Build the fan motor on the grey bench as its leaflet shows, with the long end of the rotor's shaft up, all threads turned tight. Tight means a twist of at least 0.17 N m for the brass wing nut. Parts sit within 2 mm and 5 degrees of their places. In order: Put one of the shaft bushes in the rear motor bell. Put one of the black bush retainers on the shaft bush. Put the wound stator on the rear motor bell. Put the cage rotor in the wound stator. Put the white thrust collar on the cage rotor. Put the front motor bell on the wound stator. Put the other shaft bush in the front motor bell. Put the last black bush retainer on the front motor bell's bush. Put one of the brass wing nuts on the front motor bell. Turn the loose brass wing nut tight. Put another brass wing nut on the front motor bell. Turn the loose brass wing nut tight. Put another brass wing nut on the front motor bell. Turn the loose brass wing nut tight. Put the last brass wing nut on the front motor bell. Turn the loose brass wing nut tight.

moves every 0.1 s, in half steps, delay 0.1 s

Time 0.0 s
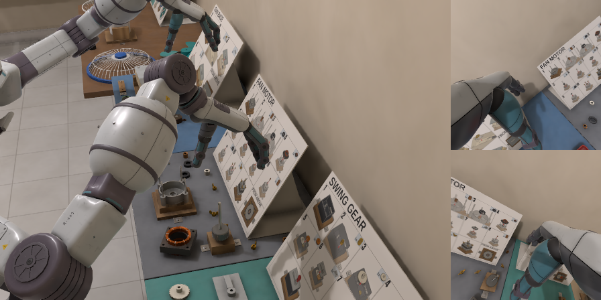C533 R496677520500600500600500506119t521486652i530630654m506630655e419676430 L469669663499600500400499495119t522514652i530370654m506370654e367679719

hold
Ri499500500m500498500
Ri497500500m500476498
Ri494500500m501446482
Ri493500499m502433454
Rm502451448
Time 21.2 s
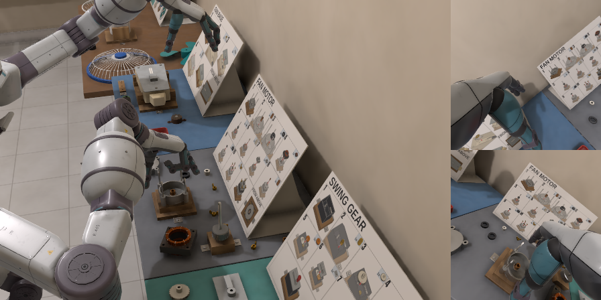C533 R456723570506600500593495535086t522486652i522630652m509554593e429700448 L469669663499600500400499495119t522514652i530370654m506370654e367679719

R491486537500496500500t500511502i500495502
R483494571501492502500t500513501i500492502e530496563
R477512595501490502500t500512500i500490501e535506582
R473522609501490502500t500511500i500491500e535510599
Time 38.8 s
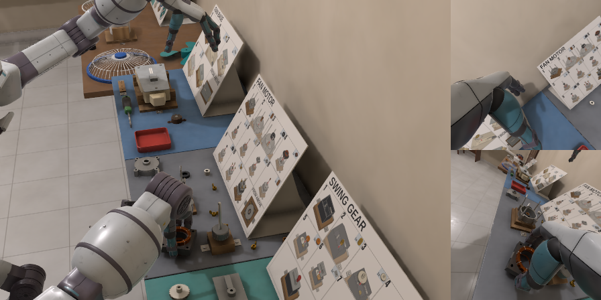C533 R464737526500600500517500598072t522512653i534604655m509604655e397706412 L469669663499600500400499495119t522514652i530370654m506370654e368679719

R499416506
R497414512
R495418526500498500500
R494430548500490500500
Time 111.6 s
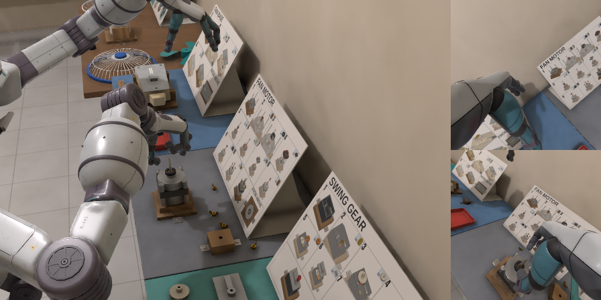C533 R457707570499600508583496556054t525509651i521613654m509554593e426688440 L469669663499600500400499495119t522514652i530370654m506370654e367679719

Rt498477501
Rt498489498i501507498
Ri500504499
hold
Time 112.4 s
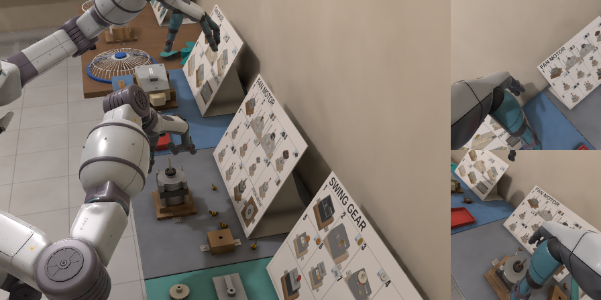C533 R460710569499600507578496562077t521490653i521621655m509554593e424690438 L469669664500600500400500495119t522514652i530370654m506370654e367679719

R559548475500462497500t500511500i500493500
R561550474499460496500t500511500i500492500e480528477
R562552475499460496500t500511500i500490500e486526485
R562550475499460496500t500511500i500489500e491528494
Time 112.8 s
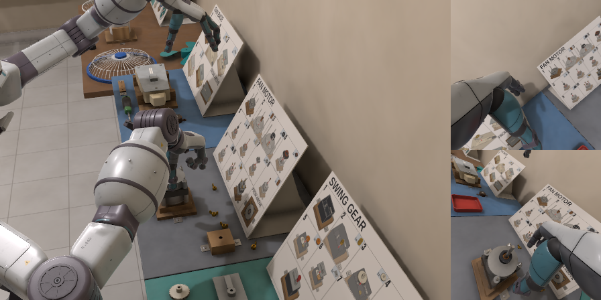C533 R472719564500600506558495581058t522504653i521611655m509554593e421696434 L469669663500600500400500495119t522514652i530370654m506370654e367679719

R562552475500460497500t500511500i500489500e496530501
R563548474499460496500t500511500i500489500e499524506
R559550475499462496500t500511500i500489500
R548540481499468496500t500510500i501489500
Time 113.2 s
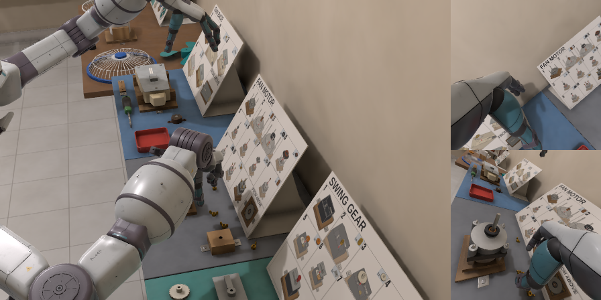C533 R484730559501600505533495594038t522518653i521597655m509554593e421701436 L469669663499600500400499495119t522514652i530370654m506370654e367679719

R535528486499478498500t500509500i501489500
R520516493499486498500t500509500i501489500
R510506497t500509500i501489500
R504502499t500509500i501495500
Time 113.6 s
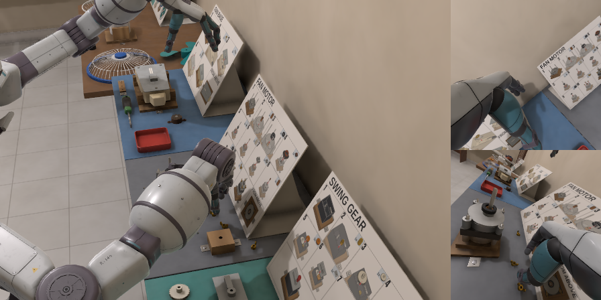C533 R489734557501600505522495597020t521529653i523583655m509554593e422704438 L469669663499600500400499495119t522514652i530370654m506370654e367679719

R502500499500500500500t500501500i500499500
Rt500504499i501493499m500500499
Rt500499500i500499500m499500500
Rt500504500i500499500m500500501
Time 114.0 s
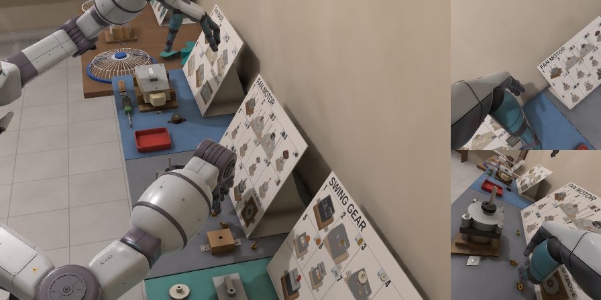C533 R490734557501600505522495597012t522533653i524577654m509554592e422704438 L469669663499600500400499495119t522514652i530370654m506370654e367679719

Rm500500501
Ri500497500
Rt501509498i502489498m500500497
Rt500501500i500501500m500500499
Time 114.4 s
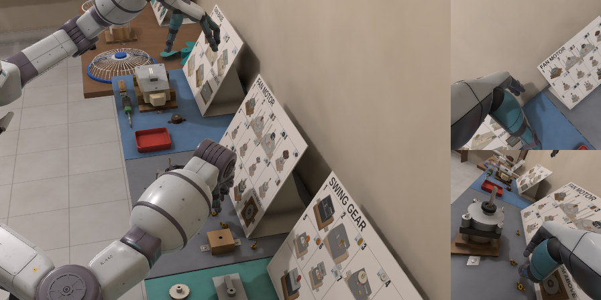C533 R490734557501600505522495597007t522537653i524575654m509554593e422704438 L469669663499600500400499495119t522514652i530370654m506370654e367679719

R498506501500498500500
R490520503m500500502
R488530504500498500500m500500501
R491534502
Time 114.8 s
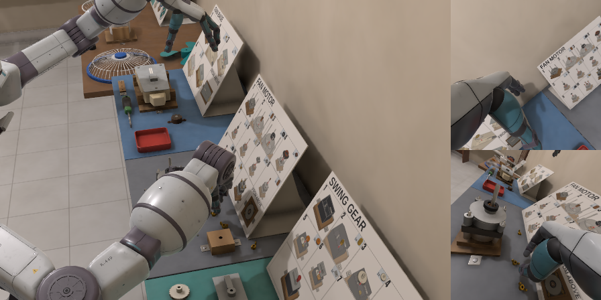C533 R488737557501600505521495598010t522537653i524579655m509554593e421706438 L469669663499600500400499495119t522514652i530370654m506370654e367679719

R497528500
R497524500
R498514501
hold
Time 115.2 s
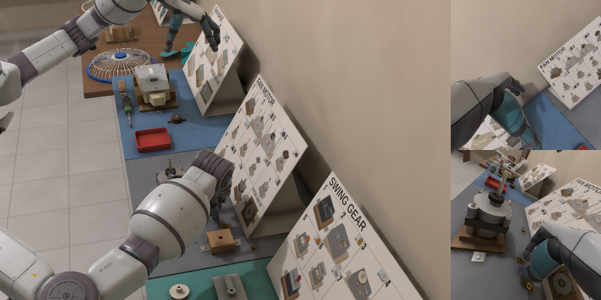C533 R488742558501600505521495598010t522537653i524579655m509554593e421708438 L469669663499600500400499495119t522514652i530370654m506370654e367679719

hold
Rt500501500i500499500
Rt500504500i500496500
hold
Rt499504500i500496500
Rt500504500i501496500
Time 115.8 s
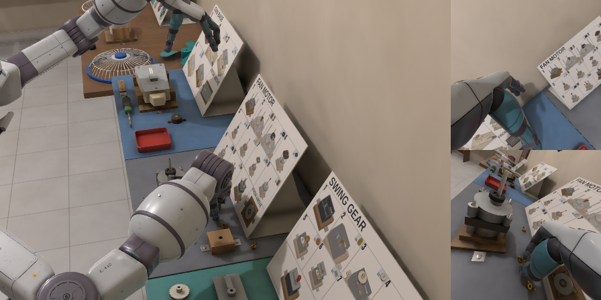C533 R488742558501600505521495598005t522540653i524576655m509554593e421708438 L469669663499600500400499495119t522514652i530370654m506370654e367679719

Ri501496500
Rt500504500i500496500
Rt500504500i500496500
Ri500496500
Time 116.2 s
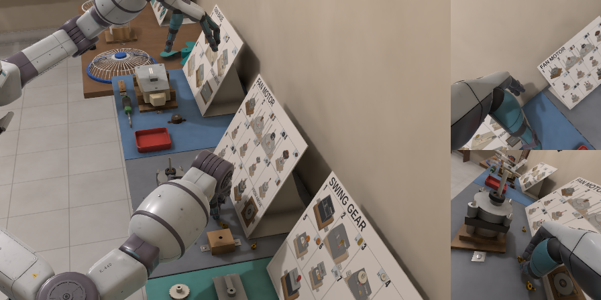C533 R488742558501600505521495598000t522544653i524572655m509554593e421708438 L469669663499600500400499495119t522514652i530370654m506370654e367679719

Rt500504500i501496500
Rt500504500i501495500
Rt500501499i500498499
Rt501504498i501495498m500500497
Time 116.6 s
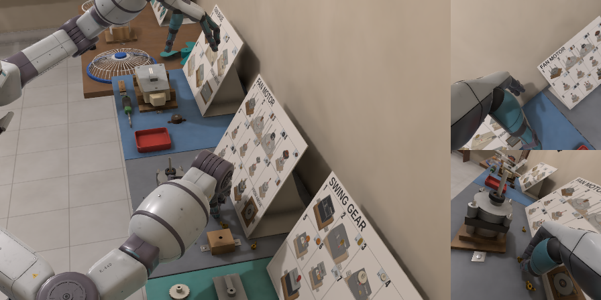C533 R488742558501600505521495598000t522547653i525568656m509554593e421708438 L469669663499600500400499495119t522514652i530370654m506370654e367679719

Rt501507497i501493497m500499496
Ri501494498
Rt500505499i500495499m500500496
Rm500500496
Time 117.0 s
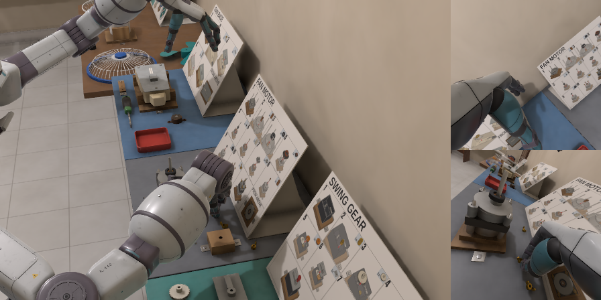C533 R488742558501600505521495598000t522548652i525567655m509553589e421708438 L469669663499600500400499495119t522514652i530370654m506370654e367679719

Ri501495498m500500496
Rt501506499i501494498m500500496
hold
R500492500m500500496
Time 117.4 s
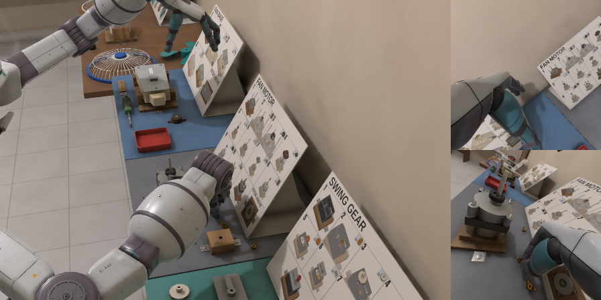C533 R488742558501600505521495598000t521548653i525567655m509554584e421708438 L469669663499600500400499495119t522514652i530370654m506370654e367679719

R497474500500502500500e502482496
R485450504500510500500m500501498e502468489
R466430508500522500500
R451418512500532500500
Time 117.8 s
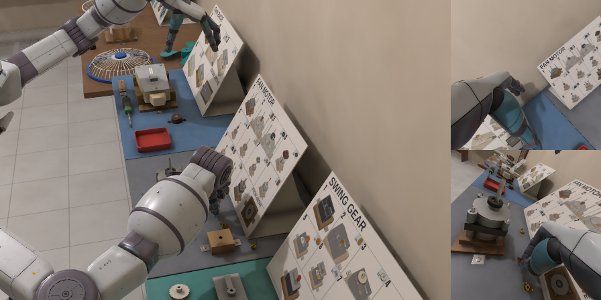C533 R486735558501600505525495597000t522548653i525567655m509554581e421703436 L469669663499600500400499495119t522514652i530370654m506370654e367679719

R444412512500536500500t501507498i501493498m500501499
R446414511500536500500t501508497i501491497
R451420512500534500500t502510497i502490497m500501498e501454492
R462436509500526500500t502511496i502489496e504458499
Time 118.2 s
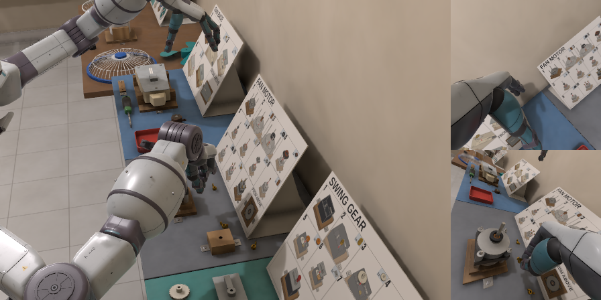C533 R475718560503600505548495588000t522549653i525567655m509556580e420695433 L469669663499600500400499495119t522514652i530370654m506370654e367679719

R473456508500518500500t502512496i502488495e503470498
R485476504500510500500t502513496i502487495
R492488503500506500500
R497494500t501508497i501492497
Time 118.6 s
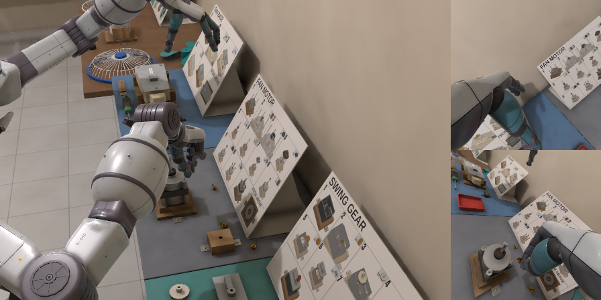C533 R470710561504600504558494581000t522549653i525567655m509556579e420690433 L469669664499600500400499495119t522514652i530370654m506370654e367679719

Rt501504498i501495498
hold
Rm500500501
Rt501506499
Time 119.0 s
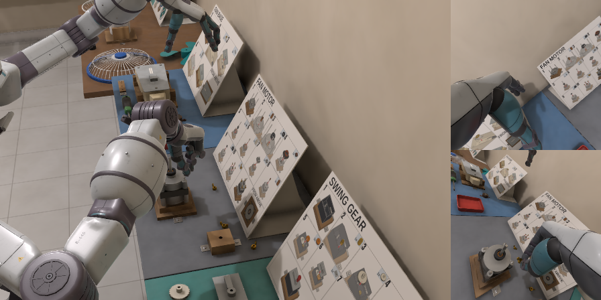C533 R470710561503600504559495581000t522548653i525567654m509556579e420690433 L469669663499600500400499495119t522514652i530370654m506370654e367679719

hold
hold
hold
R493512508
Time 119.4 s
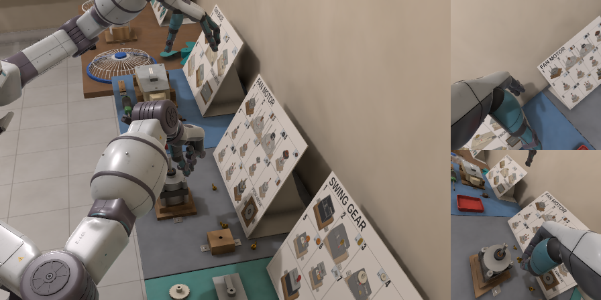C533 R470710561503600504559495581000t522548653i525567655m509556579e420690433 L469669663499600500400499495119t522514652i530370654m506370654e367679719

R487524513
R488528511
R494522505
R498518501
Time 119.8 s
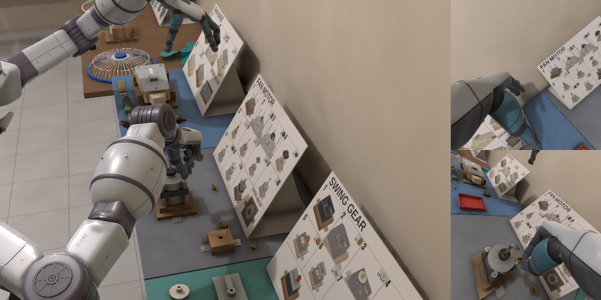C533 R468714563503600504559495581000t522549653i525567655m509556579e421692433 L469669664499600500400499495119t522514652i530370654m506370654e367679719

R500514500
R500508500
R500506500t502506498i501494498
Rt502505498
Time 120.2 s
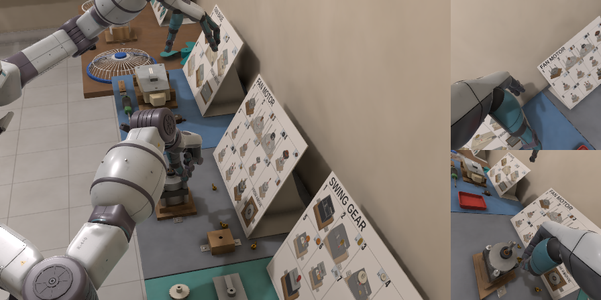C533 R468716563503600504559495581000t521549653i525568655m509556579e420694433 L469669663499600500400499495119t522514652i530370654m506370654e367679719

Rt502506498i501492498
Rt502505499i501494499
Rt501502499i501497499
Rt500501500i500500499
Rt500499500i500501500
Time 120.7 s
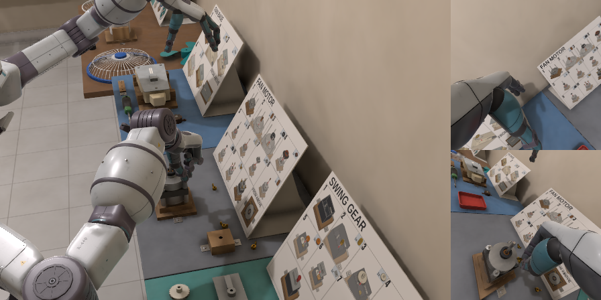C533 R468716563503600504559495581000t522548653i525568655m509556579e420694433 L469669663499600500400499495119t522514652i530370654m506370654e367679719

Ri500501500
Rt500499500i500501500
Rt501499500i500501500
Rt500494500i499505500m500500501
Rt500490500i498510499m500500502
Rt500488500i498512499m500497506
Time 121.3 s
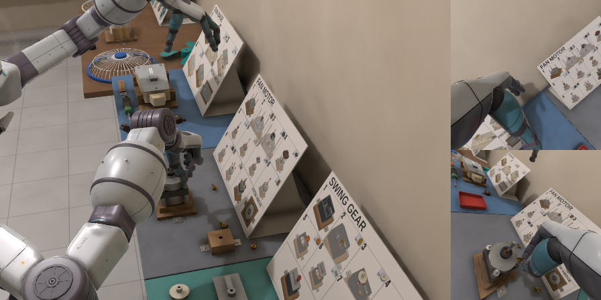C533 R468716563503600504559495581002t521543653i524574655m509556580e420694433 L469669663499600500400499495119t522514652i530370654m506370654e367679719

Rt500488500i498512500m500499505
Rt500491500m500499508
Rm500500506
Rm500500507
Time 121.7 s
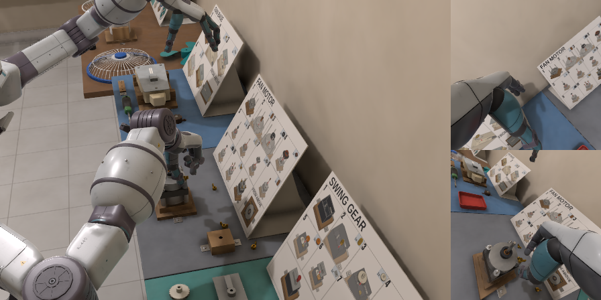C533 R468716563503600504559495581019t521531653i522586655m509554589e420694433 L469669663499600500400499495119t522514652i530370654m506370654e367679719

Rm500500503
R498492497m500501502
R494478495
R483474485
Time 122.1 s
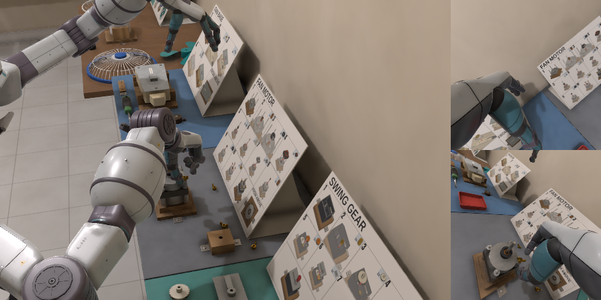C533 R468715563503600504559495581020t521530653i522586655m509554592e420693433 L469669663499600500400499495119t522514652i530370654m506370654e367679719

R468484471
R461498465e471494462
R463508468e471496465
R476516478
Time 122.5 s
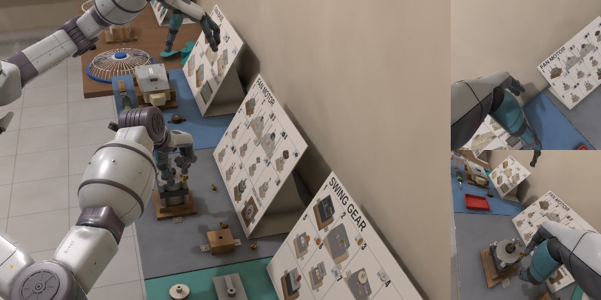C533 R462713558504600504559494581020t521530653i522586655m509555592e417692428 L469669663499600500400499495119t522514652i530370654m506370654e367679719

R487524490
R495524504
R497514520
R496504528
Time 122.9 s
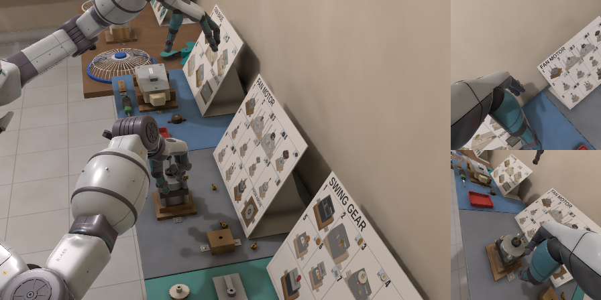C533 R459717557503600504559494581020t521530653i522585655m509555592e414693425 L469669663499600500400499495119t522514652i530370654m506370654e367679719

R498500527i500501500
R501500524
R509502521i499504500
R514502515i499505500
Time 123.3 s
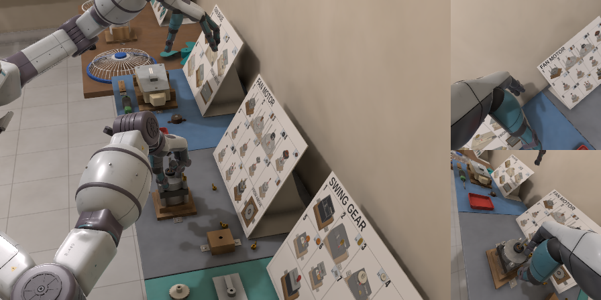C533 R459717562503600504559495581019t521530653i523583654m509555593e417694429 L469669663499600500400499495119t522514652i530370654m506370654e367679719

R520502507i499506501
R523500497
R526500488i499504501
R524500479
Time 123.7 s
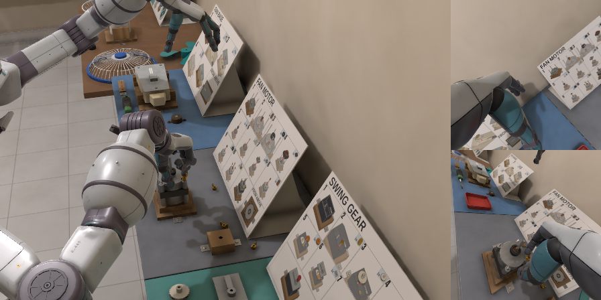C533 R462717562503600504558495581021t521530653i523587655m509555593e418694431 L469669664499600500400499495119t522514652i530370654m506370654e367679719

R518502474
R508502471e483494478
R498500471i500498500
R489500476
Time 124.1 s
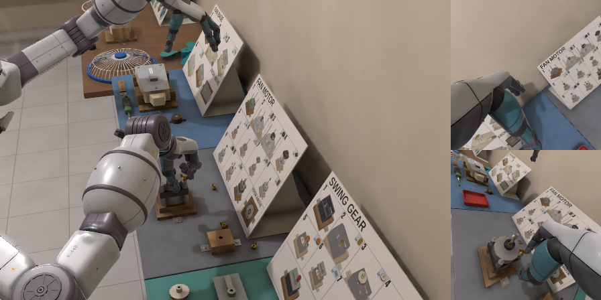C533 R465717557503600504559494581023t521530653i522591655m509555593e415693427 L469669664499600500400499495119t522514652i530370654m506370654e367679719

R479500486i500495499
R475500497i500494499
R473500508i501493499
R476500518i501493499
